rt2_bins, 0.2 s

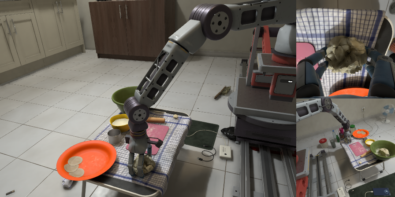R 774 -514 268, 0 1 -100, 100 9 0, 79, tips 18 -49 147, 18 47 147, -18 46 147, -18 -46 147. Camera 1347 -221 879, -82 -36 -44, -38 93 -5

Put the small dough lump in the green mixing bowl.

0 128 128 128 128 128 128 87 128 123 128 128 130 128 128 128 128 128 127 128
